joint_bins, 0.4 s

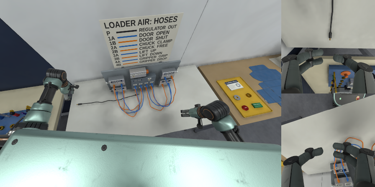R joints -25 39 139 30 -92 -63, 329 -298 185, 24 1 -97, -3 100 0, 22, tips 0 -20 129, 12 19 130, -12 19 130. L joints 9 44 84 28 -97 6, 440 567 151, -6 27 -96, -98 -21 0, 22, tips 0 20 129, 12 -19 131, -12 -19 130. Torso joints 865. Base. Camera 119 6 790, 50 3 -86, 6 -100 0

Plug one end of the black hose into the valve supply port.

128 127 128 127 127 127 45 128 128 128 128 128 128 128 128 128 127 115 99 119 156 118 45 128 128 128 128 128 128 128 128 128 128 128 128 128
